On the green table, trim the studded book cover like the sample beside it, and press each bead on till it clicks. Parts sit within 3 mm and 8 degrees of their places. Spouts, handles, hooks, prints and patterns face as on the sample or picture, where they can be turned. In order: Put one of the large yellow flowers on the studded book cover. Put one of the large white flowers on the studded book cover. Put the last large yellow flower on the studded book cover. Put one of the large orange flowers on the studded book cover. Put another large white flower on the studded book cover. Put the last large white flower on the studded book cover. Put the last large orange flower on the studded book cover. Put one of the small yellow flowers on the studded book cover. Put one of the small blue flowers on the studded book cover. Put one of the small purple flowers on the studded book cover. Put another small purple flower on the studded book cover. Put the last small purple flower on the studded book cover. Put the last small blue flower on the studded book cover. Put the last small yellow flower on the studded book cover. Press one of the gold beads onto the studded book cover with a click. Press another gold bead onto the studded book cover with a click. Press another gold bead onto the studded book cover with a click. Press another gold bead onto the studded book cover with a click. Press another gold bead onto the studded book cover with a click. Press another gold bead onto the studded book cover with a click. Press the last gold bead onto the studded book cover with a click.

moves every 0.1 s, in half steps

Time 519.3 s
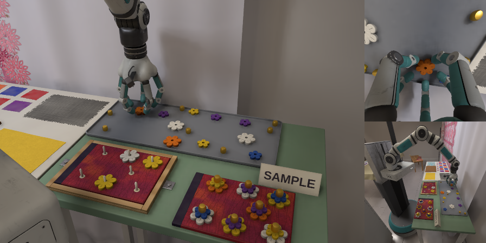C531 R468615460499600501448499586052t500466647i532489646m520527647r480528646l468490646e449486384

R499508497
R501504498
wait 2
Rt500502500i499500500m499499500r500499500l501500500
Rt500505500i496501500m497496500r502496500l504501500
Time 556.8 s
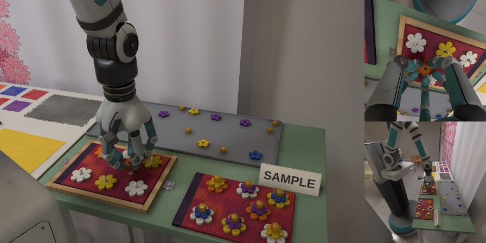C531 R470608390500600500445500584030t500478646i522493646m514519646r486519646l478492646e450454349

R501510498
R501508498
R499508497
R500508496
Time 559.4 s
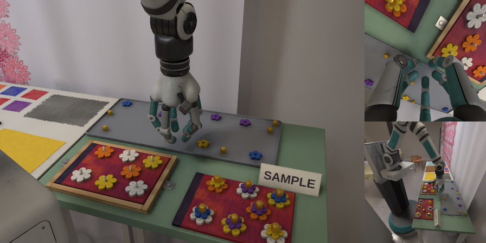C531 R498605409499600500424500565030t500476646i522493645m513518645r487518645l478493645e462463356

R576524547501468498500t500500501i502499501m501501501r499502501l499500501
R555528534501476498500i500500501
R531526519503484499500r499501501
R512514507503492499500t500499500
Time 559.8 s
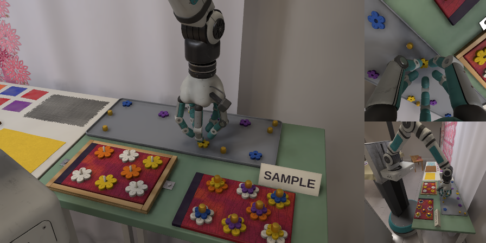C531 R510611417499600499413500549031t500477647i523492647m514519646r486520646l477493646e470472363

hold
R501498498
hold
R501500498500500500500
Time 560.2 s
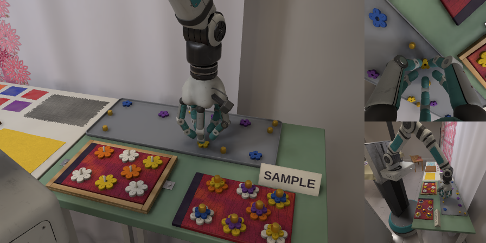C531 R511611418500600500413500548032t500476647i523493647m514519646r486520647l477493646e470472363

R500510496501500503500
R500518496502500505500
R502518496503500503500
R501514498
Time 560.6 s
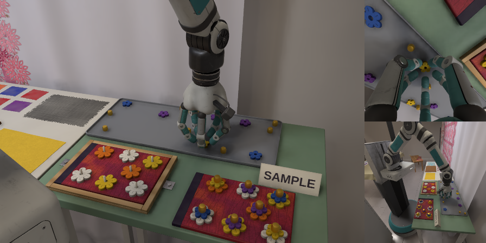C531 R511615418497600501413497549032t500476647i523493647m514519646r486520647l477493646e472474364

R499510497
R499504497
hold
Rt500502500i498501500m499499500r501498500l501500500
R501498498t500506500i494502500m497496500r503495500l504501500
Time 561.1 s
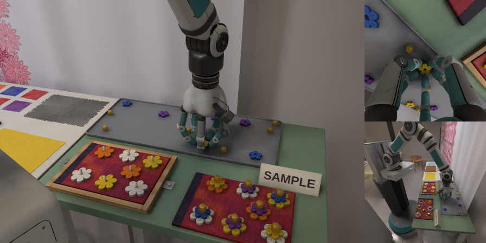C531 R511616417498600501413497548032t500476647i523493647m514519646r486519647l477493646e472475364

Rt500509500i491503500m495493500r505493500l507502500
Rt500506500i494502500m494491500r505493500l510503500
Rt500506500i494502499m497496500l504501500
Rt500505500i495501499m497496500l505502500
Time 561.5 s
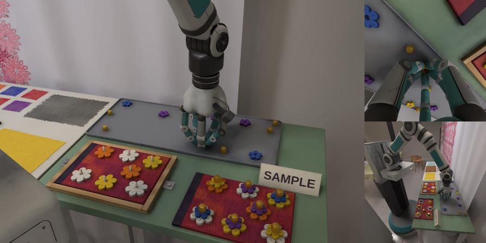C531 R511616418498600501413497548016t500484647i516495647m509512647r490513647l485495647e472475364

Rt500503499i496501498m498497498r503497498l502501499
Rt500505497i493502497m496494497r505494496l506502497
Rl506502497
Rm496494497
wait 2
R499498497
R499494497
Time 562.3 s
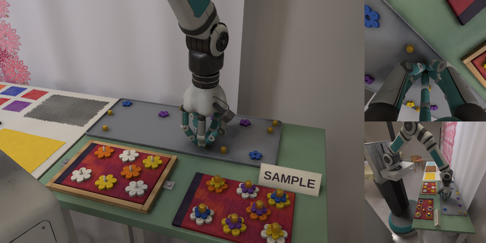C531 R511616418498600501413497548012t500487646i514495647m508512647r491512647l486495647e472475364

R498482495
R495470491
R480460474
R464454457
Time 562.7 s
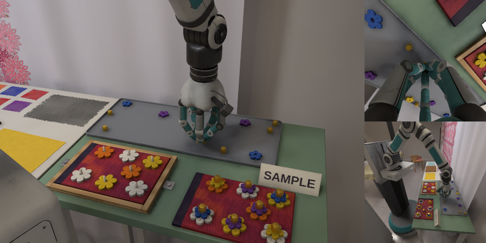C531 R509610415498600501413497548012t500487646i514495647m508511647r491512647l486495647e470470361

R448458439
R439468429498500499500
R432478424
R431488421498500499500
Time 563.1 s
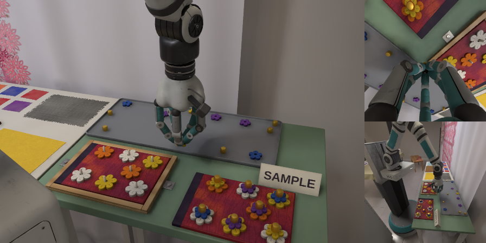C531 R496603401498600501413498548012t500487646i514495647m508511647r491512647l486495647e461459351

R432496419
R433502422
R435506427498500499500
R442512432
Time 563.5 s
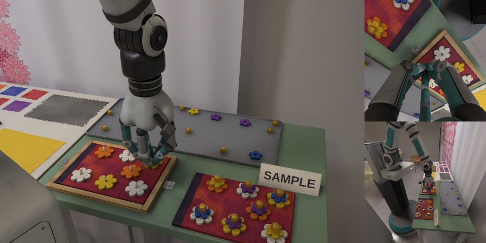C531 R481604384499600500413499549012t500487646i514495647m508511647r491512647l486495647e453452343

R458516450
R474516469500500500500
R489510485
hold
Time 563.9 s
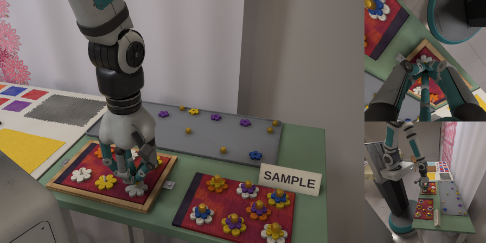C531 R474607377500600500413500548012t500487646i514495647m508511647r491512647l486495647e451451342

R501498498
hold
hold
R501500498
R501504498
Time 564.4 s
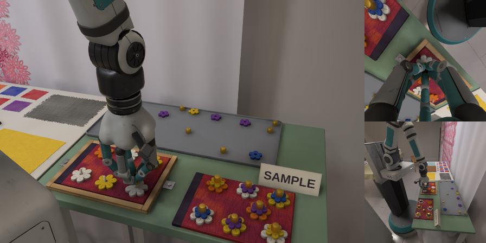C531 R474607377500600500413500549012t500487646i514495647m508511647r491512647l486495647e452451342

R499508497
R499508497
R501510498
R501510498
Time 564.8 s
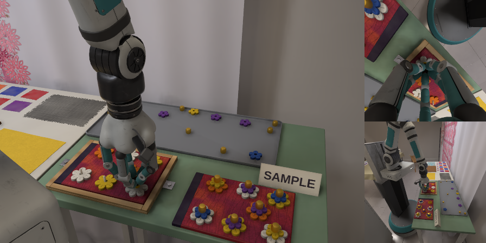C531 R474610377500600500413500549012t500487646i514495647m508511647r491512647l486495647e453452344

R501510498
R501508498
hold
hold
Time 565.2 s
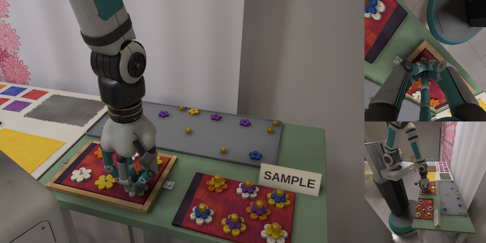C531 R474611377500600500413500549012t500487646i514495647m508511647r491512647l486495647e454454346

hold
Rm496495497r504495497l505502497
Rt500500499i498501498m499498498r502498498l502501498
Rt500497500i501500499m501502499r499501499l499500499
Rt500496501i503500500m502503500r499502500l498500500
Rt500496501i503500500m502503500r498503500
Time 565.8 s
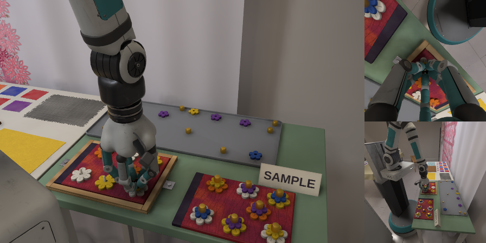C531 R474611377500600500413500549014t500485646i514495646m509512646r491512646l485495646e454454346

Rm501502500
R505492498t500498500i502499500m501502500l498499500
R513478501l498499500
R530468511t500497500i503499500m502502500r498502500l497499500
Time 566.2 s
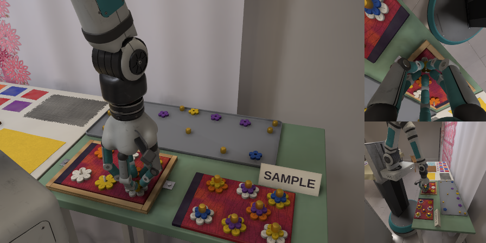C531 R475609377500600500413500549020t500482647i517494647m511515647r489514646l483495646e453453344

R557466524t500494500i506498500m504505500r497505500l494498500
R580472531500502500500m503504500r497505500
R591482536500504500500
R597490538500504500500
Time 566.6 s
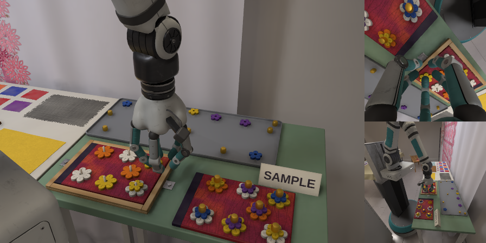C531 R491603384499600500413499550031t500476647i522493647m514519647r487519646l478493646e458454343

R599496539501504498500
R599502539501506498500
R599504539
R599508539500504500500
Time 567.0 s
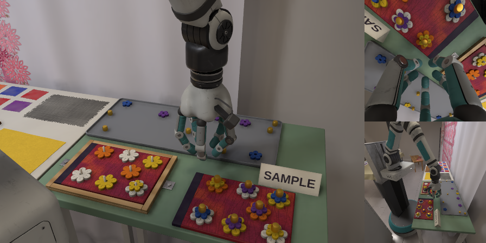C531 R513604393499600500415499553032t500476647i523493647m514519647r486519646l477493646e469461348

R597512538501506498500
R593516537501506498500
R587518536501504498500
R570522529501504498500
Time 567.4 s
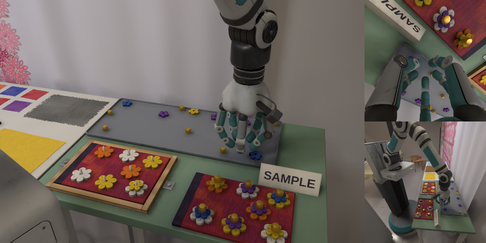C531 R534607402499600500417500556032t500476647i523493647m514519647r486520646l477493646e480472354

R545524517
R523518507501502498500
hold
hold
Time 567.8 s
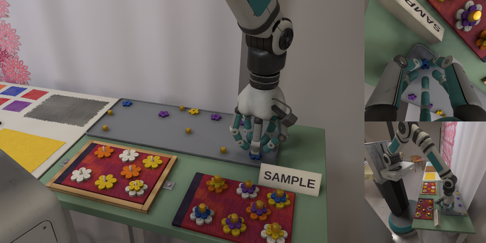C531 R540611405500600500418500557032t500476647i523493647m514519647r486520646l477493646e484478356

R499498497
hold
R501504498501500503500
R500514500503500503500
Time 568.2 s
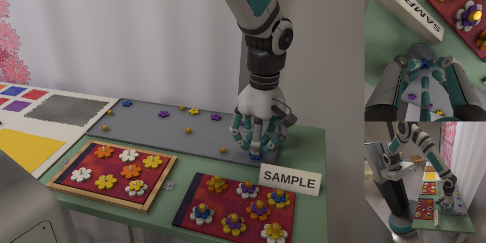C531 R540612405499600500418499557032t500476647i523493647m514519647r486520646l477493646e485479356

R501520498503500503500
R499518497
R498512499502500501500
R498506499
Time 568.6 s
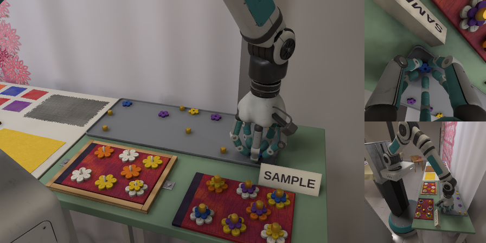C531 R540616405498600501418497557032t500476647i523493647m514519647r486520646l477493646e486481357

R501502498
hold
hold
Rt500502500i498501500m499498500r501499500l501500500
Rt500505500i495502500m497496500r503496500l504501500
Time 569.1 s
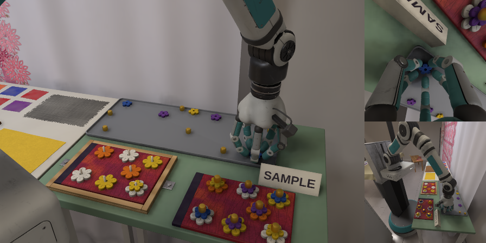C531 R540616405498600502418497557030t500477647i522493647m514518647r486519646l478493646e487481357

Rt500509500i492503500m495493500r505493500l508503500
Rt500508500i490503500m497496500r506491500l510503500
Ri494502500m496495500r503496500l505502500
Rt500501500m499499500r502497500l505502500
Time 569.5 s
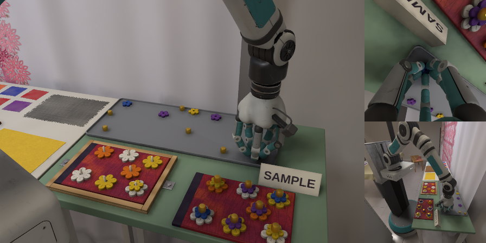C531 R540616405498600502418497557017t500484647i516495648m510514648r490514648l484495647e487481357

Rt500503498i495501497m497496498r503496497l504501498
Rt500504498i493502496m497495497r504495497l505502497
Rt500504498m497495497
Rt500503499i494502497m497496497r503495497l505501497
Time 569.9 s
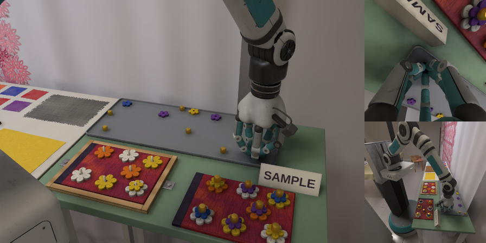C531 R540616405498600502418497557012t500487646i514495647m509512647r491512647l486495647e487481357

hold
hold
R499498497
R499494497
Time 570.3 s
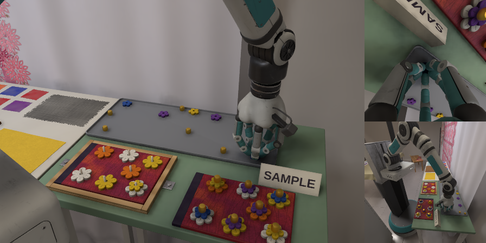C531 R540616405498600502418497557012t500487646i514495647m509512646r491512646l486495647e486481357

R494482498
R488468497
R464456493
R435452490
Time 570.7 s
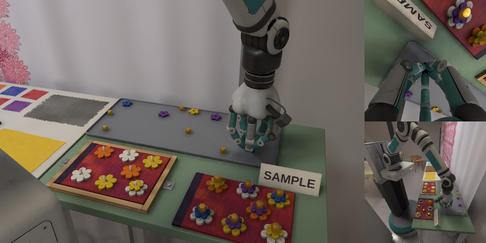C531 R535609404498600502418497557012t500487646i514495647m509512646r491512646l486495647e483476355

R412458487
R400470486498500499500
R393482486
R391488485
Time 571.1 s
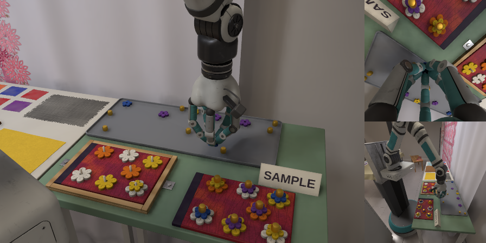C531 R512603401499600501418498557012t500487646i514495647m509512646r491512646l486495647e470464352

R390494484498500499500
R391500485
R396508485
R407512485500500500500
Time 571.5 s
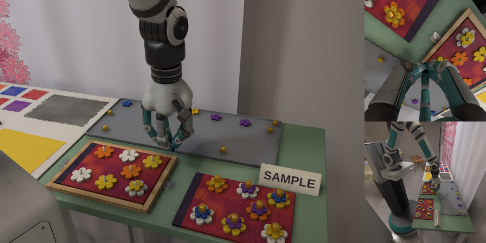C531 R489604398500600500418500557012t500487646i514495647m509512646r491512646l486495647e459458350

R431514488
R457516493
R481510494
R494502498
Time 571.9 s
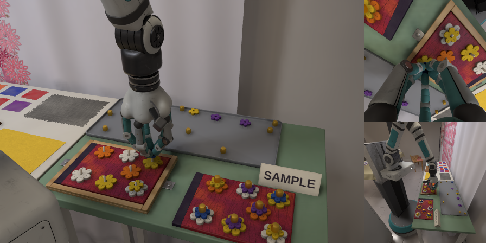C531 R481607398500600500418500557012t500487646i514495647m509512646r491512646l486495647e455457352

R499498497
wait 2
R501500498
R502504496
R502508496
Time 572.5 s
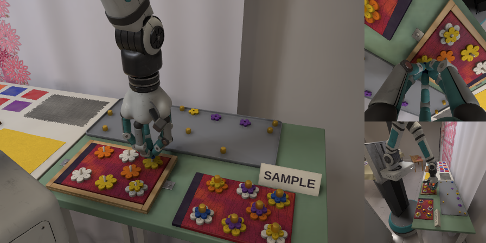C531 R481607397500600500418500557012t500487646i514495647m509512646r491512646l486495647e455457352

R499510497
R499510497
R501508498
R501508498
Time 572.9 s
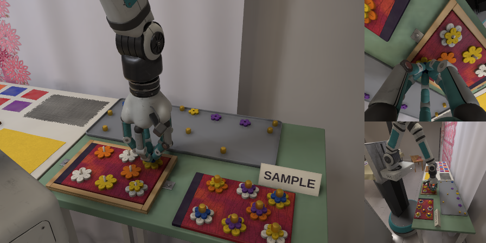C531 R481610397500600500418500557012t500487646i514495647m509512646r491512646l486495647e456458354

R501508498
hold
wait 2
Ri495502497m497497498r503497498l504502498
Rt500499500i498501499m499499499r501499499l501501499
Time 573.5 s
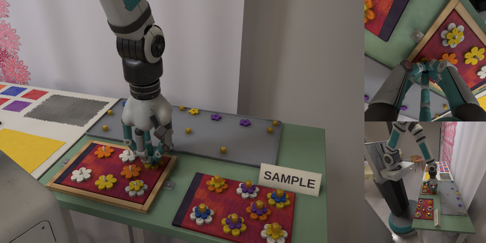C531 R481611397500600500418500557012t500487646i514495647m509512646r491512646l486495647e456459355

Rt500496500i502500499m501502500r499502500l498500500
Rt500495501i503499500m502503501r498503500l497499500
Ri504499500m502503501r498503500
hold
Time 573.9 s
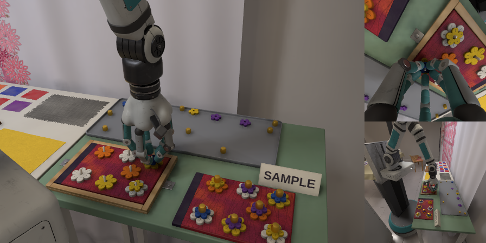C531 R481611397500600500418500557019t500482647i517494646m510514647r490514646l483494646e456459355

R500492500t500498500i503499500m502502500r499502500l498499500
R501478507
R502466527500502500500t500497500i502499500m502502500r498502500l497499500
R505464556500508500500t500495500i504499500m503504500r497504500l495499500
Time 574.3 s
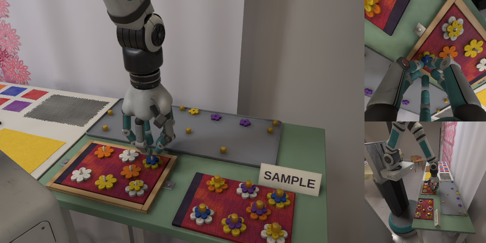C531 R481606402500600500419500558024t500480647i519493646m512516647r488516646l481494646e455458353

R505472580500514500500i504499500
R505482596500522500500
R506492600500528500500
R506500600500528500500
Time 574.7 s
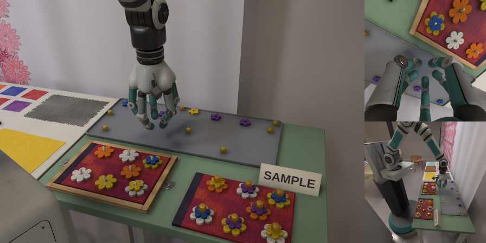C531 R482603424500600499430501572031t500476647i523493646m514519647r486519646l477493646e454463361

R508504601502528501500
R508510601502528501500
R506516594502528501500
R505522587503528499500
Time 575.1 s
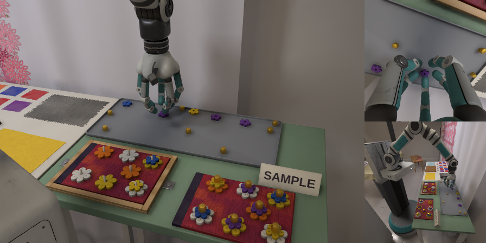C531 R484606445500600499447500585031t500476647i523493646m514519647r486519646l477493646e456474373

R506524570503524499500
R503524545502518501500
R502518520500510500500
R502506505501504498500
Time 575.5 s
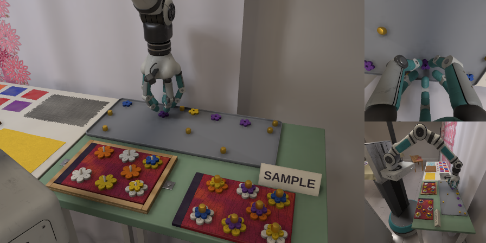C531 R485611455500600499457501590032t500476647i523493646m514519647r486519646l477493646e457484380

hold
R499498497
hold
hold
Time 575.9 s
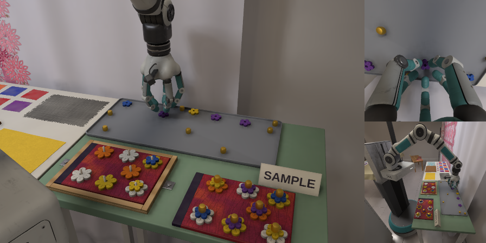C531 R484612455500600500457501591032t500476647i523493646m514519647r486519646l477493646e457484380

R501508498504492502500
R501516498507486503500
R502518496505490504500
R501514498
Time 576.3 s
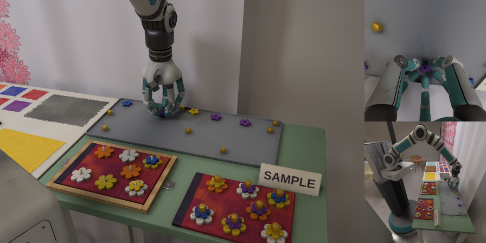C531 R485615455498600502452497587032t500476647i523493646m514519647r486519646l477493646e458485381

R499510497
R499504497
hold
Rt500502500i499500500m499499500r501499500l501500500
Rt500505500i495502500m497496500r503496500l505501500
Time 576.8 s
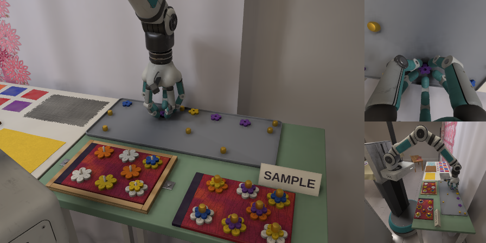C531 R485616455498600503452497587030t500477647i522493646m514519647r486519646l478493646e458486381

Rt500509500i492503500m495493500r505494500l508502500
Rt500506500i490503500m493492500r506492500l510503500
Rt500505500i495502500m496496500r503496500l505502500
Rt500504500i495502500m499499500r503496500l505502500
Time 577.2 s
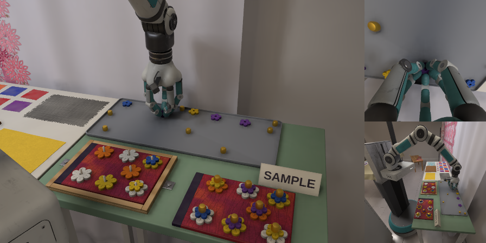C531 R485616455498600503452497587016t500484647i515495647m509513648r491513647l485495647e458486381

Rt500503498i496501497m497496496r502497497l504502497
Rt500505497i494502496m496494496r503495497l507502496
Rt500504498m496494497
Ri494502497
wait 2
R500498496
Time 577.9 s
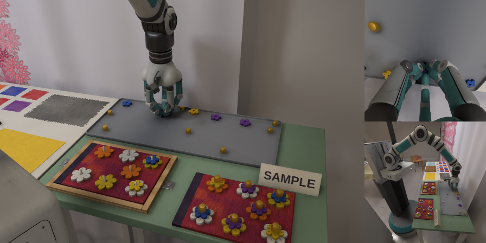C531 R485616455498600503452497587012t500487646i514495647m509512647r491512646l486495647e458486381

R500494496
R500482496
R498470490
R491458470
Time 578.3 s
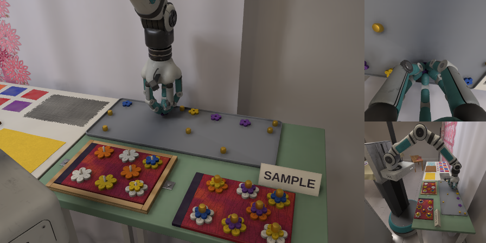C531 R484613454498600503452497587012t500487646i514495647m509512647r491512646l486495647e457484380

R483452447
R476456427499500497500
R470466411
R467478404
